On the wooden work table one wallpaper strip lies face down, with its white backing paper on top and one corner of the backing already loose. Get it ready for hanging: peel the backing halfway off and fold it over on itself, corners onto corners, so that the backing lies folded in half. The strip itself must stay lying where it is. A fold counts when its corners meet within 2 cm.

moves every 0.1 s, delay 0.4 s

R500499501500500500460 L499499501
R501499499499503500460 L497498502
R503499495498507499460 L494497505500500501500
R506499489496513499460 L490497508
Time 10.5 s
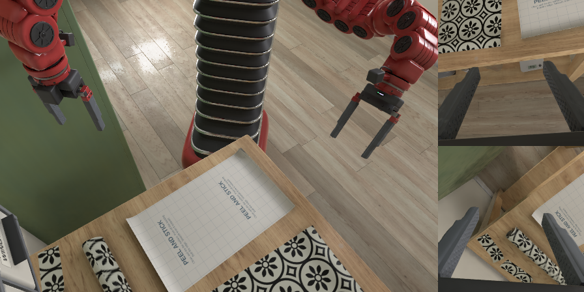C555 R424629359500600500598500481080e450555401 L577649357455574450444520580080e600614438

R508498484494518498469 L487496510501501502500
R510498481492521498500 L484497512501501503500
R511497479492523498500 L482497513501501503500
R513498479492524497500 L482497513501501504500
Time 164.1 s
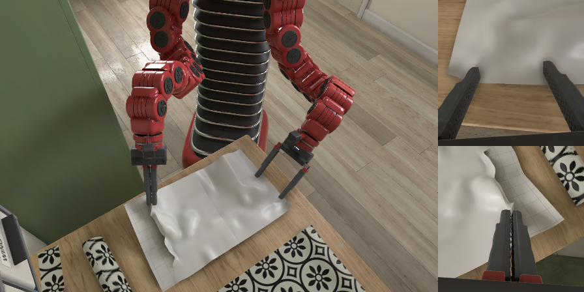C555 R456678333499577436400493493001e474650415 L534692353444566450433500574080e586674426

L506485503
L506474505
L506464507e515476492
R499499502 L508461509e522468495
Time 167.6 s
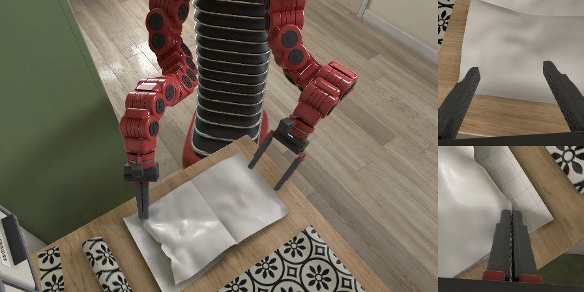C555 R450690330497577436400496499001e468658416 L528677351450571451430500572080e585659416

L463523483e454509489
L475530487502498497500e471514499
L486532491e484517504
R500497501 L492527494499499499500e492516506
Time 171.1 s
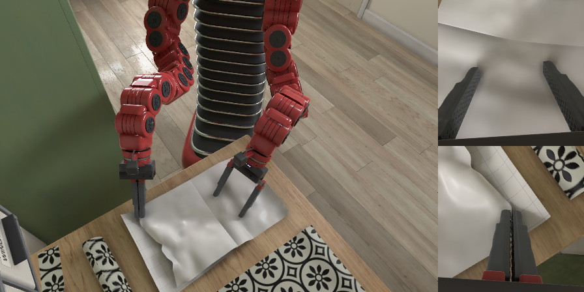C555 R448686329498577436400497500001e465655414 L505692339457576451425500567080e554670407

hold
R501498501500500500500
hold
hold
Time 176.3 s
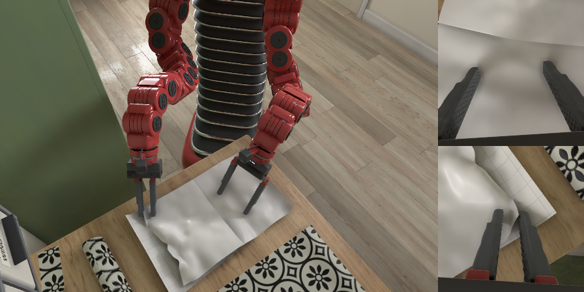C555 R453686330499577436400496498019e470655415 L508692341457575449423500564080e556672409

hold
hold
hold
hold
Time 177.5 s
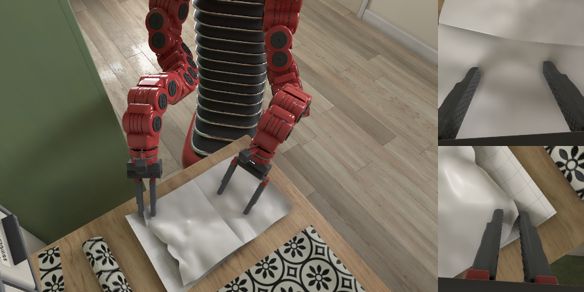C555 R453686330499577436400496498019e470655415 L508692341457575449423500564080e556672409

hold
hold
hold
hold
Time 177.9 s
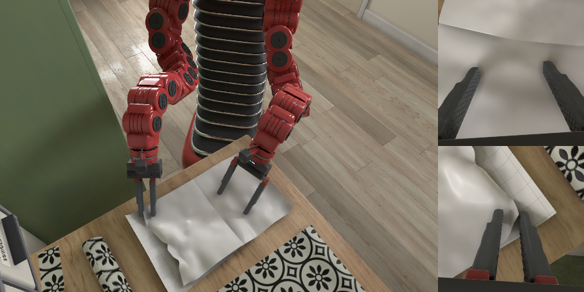C555 R453686330499577436400496498019e470655415 L508692341457575449423500564080e556672409

hold
hold
hold
hold
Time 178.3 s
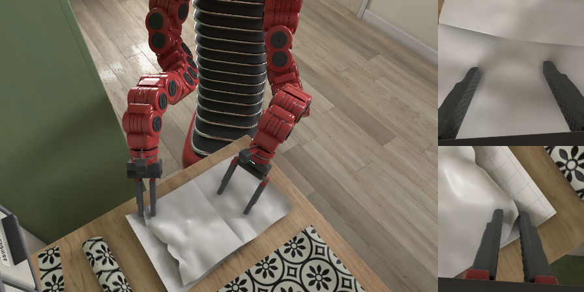C555 R453686330499577436400496498019e470655415 L508692341457575449423500564080e556672409

hold
hold
R499497500
R498494500
R498492500
R498492500
R499494500
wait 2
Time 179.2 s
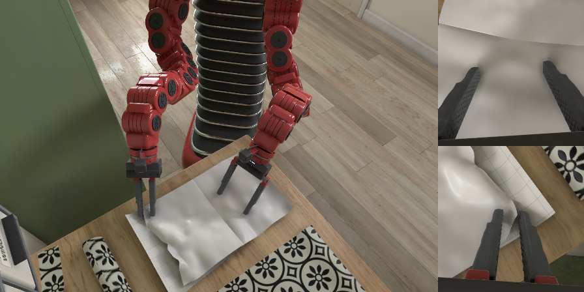C555 R453685330498577436400496498019e469655415 L508692341457575449423500564080e556672409

hold
hold
R500490505
R500481510
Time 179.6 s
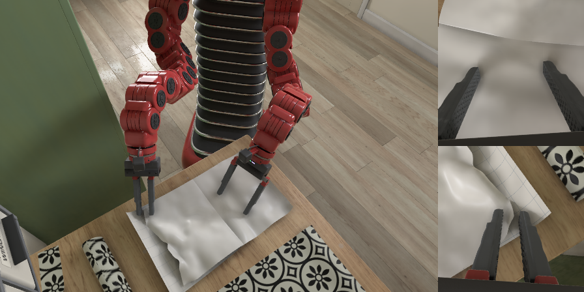C555 R452684330499577436400496498019e469654415 L508692341457575449423500564080e556672409

R501473513
R501473513
R501480510
Re504491501
hold
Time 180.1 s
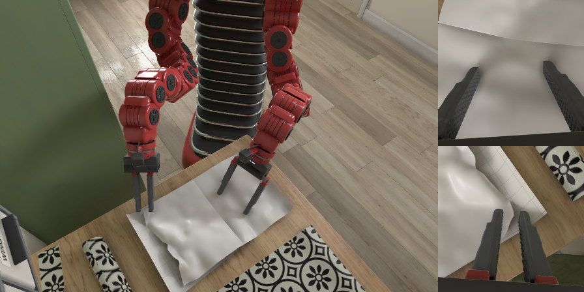C555 R452680332499577436400496498019e470653415 L508692341457575449423500564080e556672409

hold
hold
hold
hold
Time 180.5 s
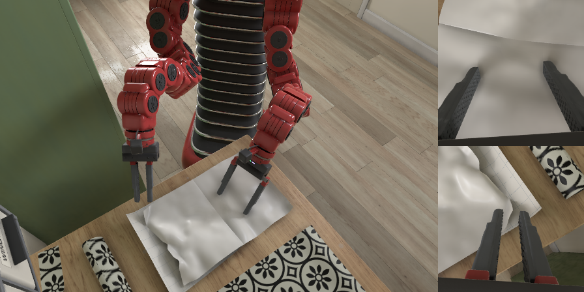C555 R452674335499577436400496498019e472649415 L508692341457575449423500564080e556672409

R500499500
hold
hold
hold
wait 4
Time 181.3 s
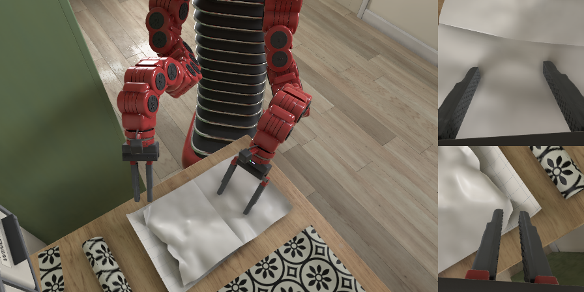C555 R452674335499577436400496498019e472648415 L508692341457575449423500564080e556672409

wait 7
R500507496500501500500
R500514492500502499500
R499522488
R499524486499502499500
R500522486
R500517488
R500510492
hold
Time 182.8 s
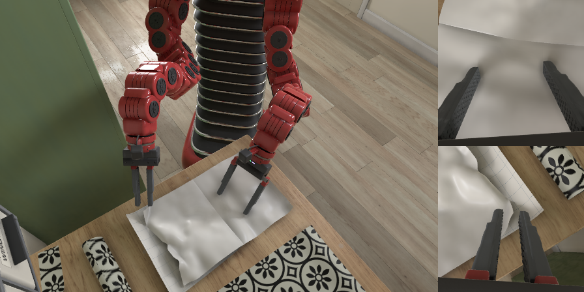C555 R452678332498577436400497499019e471650415 L508692341457575449423500564080e556672409

hold
hold
hold
hold
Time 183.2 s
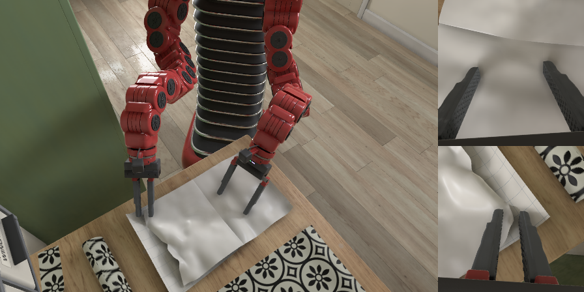C555 R452684328497577436400497500019e468654414 L508692341457575449423500564080e556672409

R500500500500500500480
hold
hold
hold
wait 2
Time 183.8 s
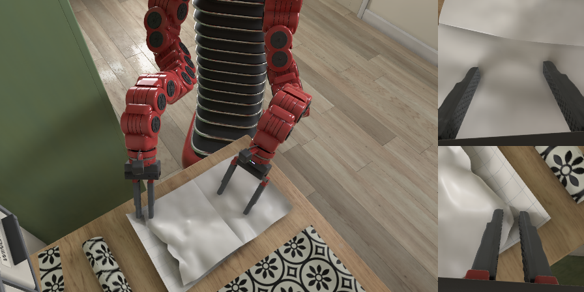C555 R452685328498576436400497500019e468654414 L508692341457575449423500564080e556672409

hold
hold
hold
hold
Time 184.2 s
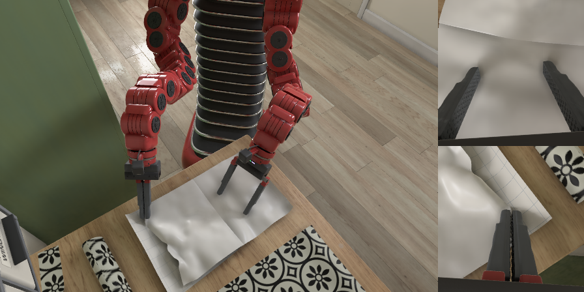C555 R452685328498576436400497500001e468654414 L508692341457575449423500564080e556672409

R500498501
R501495501
R501491502
R502487503
R502485504
R502486505
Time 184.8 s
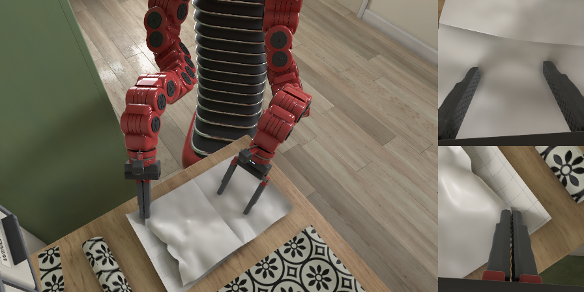C555 R452684328498576436400497500001e468654414 L508692341457575449423500564080e556672409

R502488505
R502492503
hold
hold
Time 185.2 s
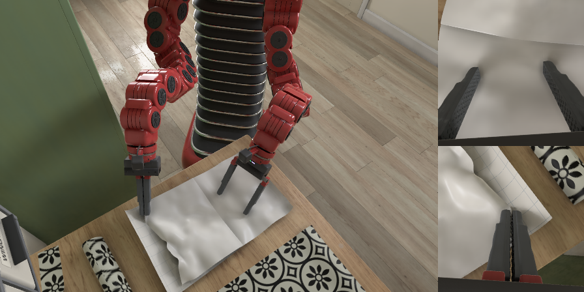C555 R453681329498576435400497500001e469652414 L508692341457575449423500564080e556672409

hold
hold
hold
hold
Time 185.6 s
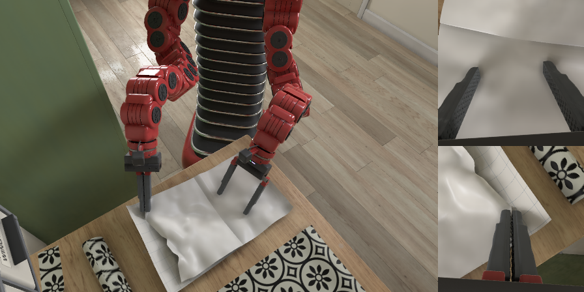C555 R453678330498576436400497500001e470650414 L508692341457575449423500564080e556672409

R500499501
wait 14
Le493504501
Le486507501
Le480508502
Le477508503
Le475507503
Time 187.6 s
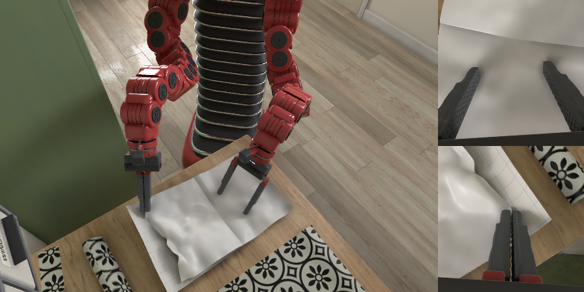C555 R453678330498576436400497500001e470650414 L508692341457575449423500564080e556672409

Le475505503
Le476504504
Le475502504
Le475501504
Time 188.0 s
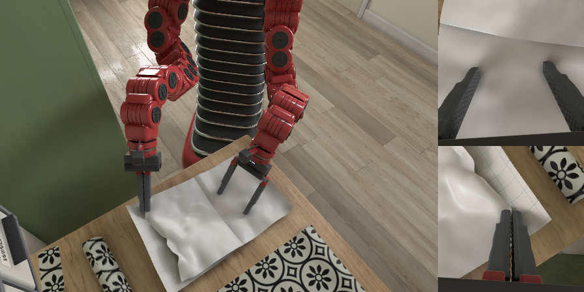C555 R453678330498576436400497500001e470650414 L508692341457575449423500564080e551673410

Le475499504
Le476497504
Le476496504
Le477495504
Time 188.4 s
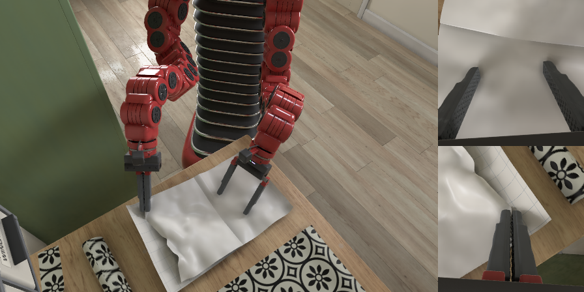C555 R453678330498576436400497500001e470650414 L508692341457574449423500564080e544674411

L501504500e472489504
L501501500e465480505
L501495502501500499500e465474506
L502489503e473473504
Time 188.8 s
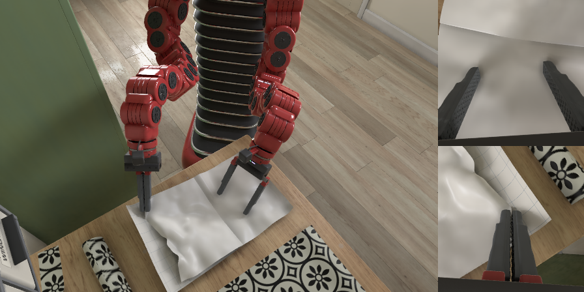C555 R453678330498576436400497500001e470650414 L508692341457575449423500564080e534672413

L503480505500500500500e478469503
L505472506499500500500e480463503
L506468508498500501500e481458505
L509467510498500501500e485457506
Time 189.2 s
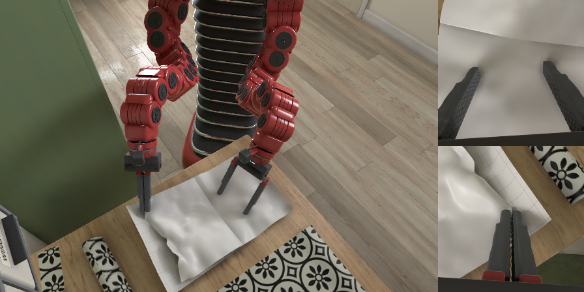C555 R453678330498577436400497500001e470650414 L509692341458575449423500564080e524666414

L509472511498499502500e487462508
L507478510e492472506
Re500501499 L504486507499500501500e495483504
Le499490502
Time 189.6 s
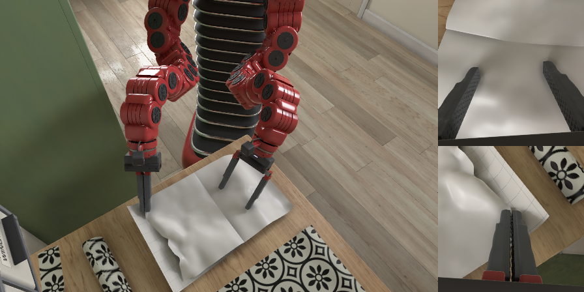C555 R453678330498577436400497500001e470650414 L510684342457574449424500564080e518653416

hold
hold
hold
hold
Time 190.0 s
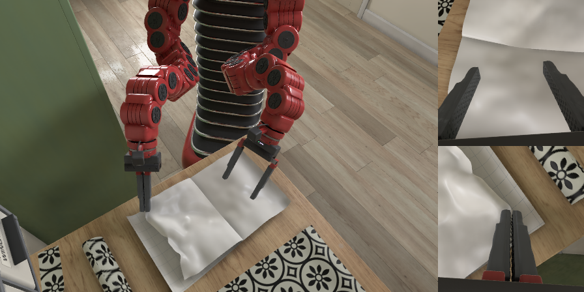C555 R453678330498577436400497500001e470650414 L512677345456573447423500564080e516647418

hold
hold
hold
hold
hold
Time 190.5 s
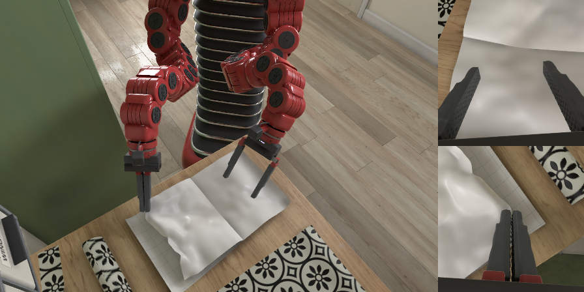C555 R453678330498577436400497500001e470650414 L513677345456573447423500564080e516645418

hold
hold
hold
hold
hold
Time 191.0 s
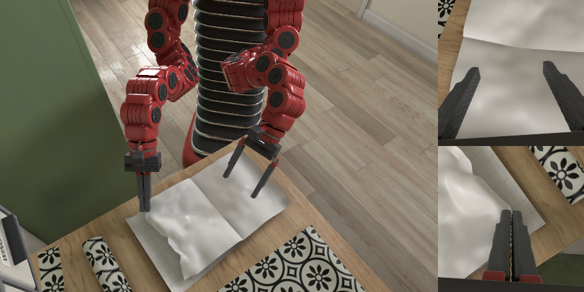C555 R453678330498577436400497500001e470650414 L513677345456573447423500564080e516645418

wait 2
L499500501
R500497501e499500499 L492506501500502500500e500510500
R501494502e500495500 L483514500500504500500e499519501
R502492503500499501500 L475524499500505500500e499528501
R501491504500498502500 L472532498500506500500e501535502
R501490504 L477532498e503534502
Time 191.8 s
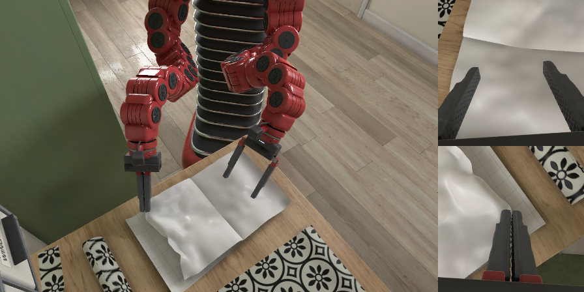C555 R453678330498577436400497500001e470650414 L512677345456572447423500564080e516646418

R501492503 L486529498e504528502
L493521499
L498517500
L499512501
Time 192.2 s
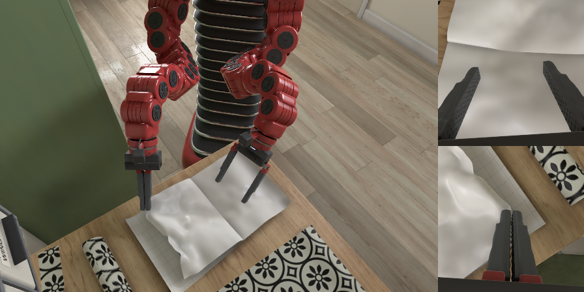C555 R454676330498576436400496499001e471649414 L506683344454573449426500568080e515653418

L500508501e504510500
L500506502
hold
hold
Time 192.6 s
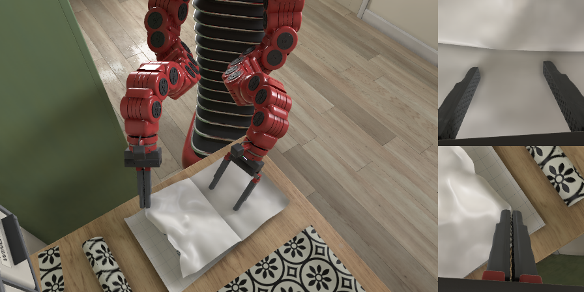C555 R454675331498576435400495498001e472648414 L502692343452573450428500569080e516660420

hold
hold
L500506501
hold
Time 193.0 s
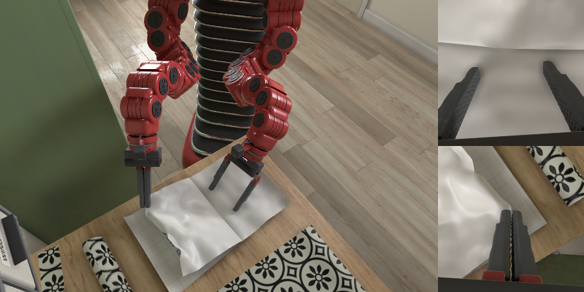C555 R454675331498576435400495498001e472648414 L502692344452571449428500569080e517662420

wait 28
R499498500
R497497500
R495496499
R493496499
R493496499
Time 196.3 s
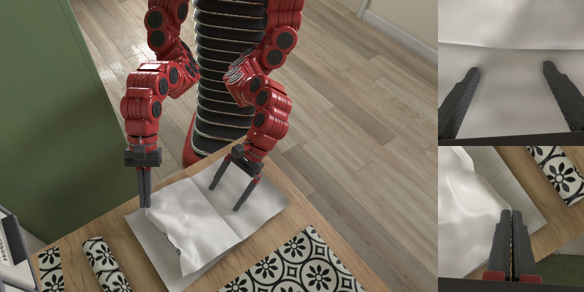C555 R454675331498576435400495498001e471648414 L502692344452571449428500569080e517662420

R492496499
R492496499500501501500
R491495499500502501500
R489495500
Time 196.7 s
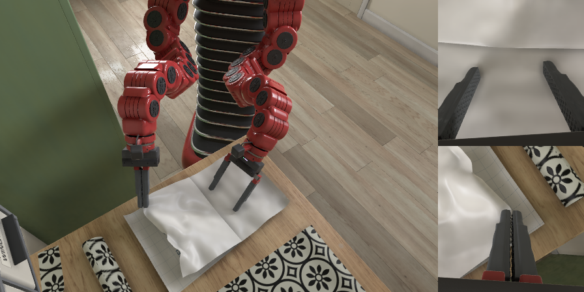C555 R452674331498576436400496498001e470647414 L502692344452571449428500569080e517662420

R488494500
R501499500499501501500 L501499500500500500500
hold
hold
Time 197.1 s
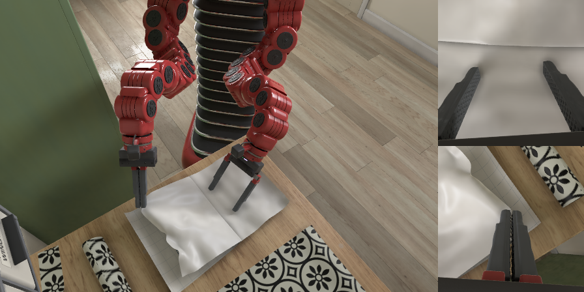C555 R451673330498577436400496498001e468647413 L502692343451571449428500569080e517662420

R502499501500500500500 L501499501
hold
hold
hold
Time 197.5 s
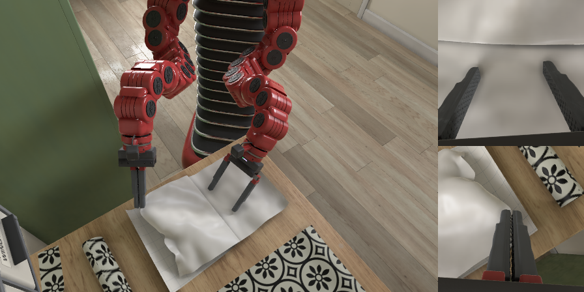C555 R451673330497577436400495499001e469647413 L502692343451571449428500570080e517662420

hold
hold
hold
hold
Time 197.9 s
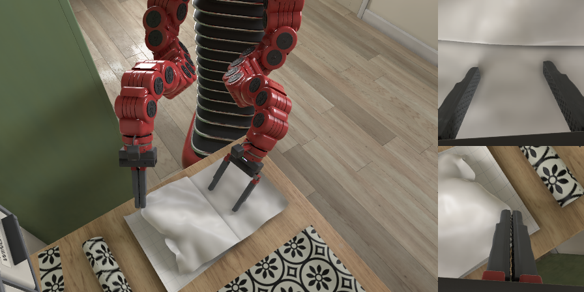C555 R451673330497577436400496499001e469647413 L502692343451571449428500569080e517662420

hold
hold
hold
hold
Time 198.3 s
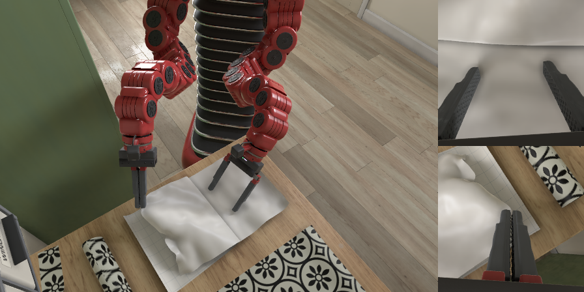C555 R451673330497577436400496499001e469647413 L502692343451571449428500569080e517662420

hold
hold
hold
hold
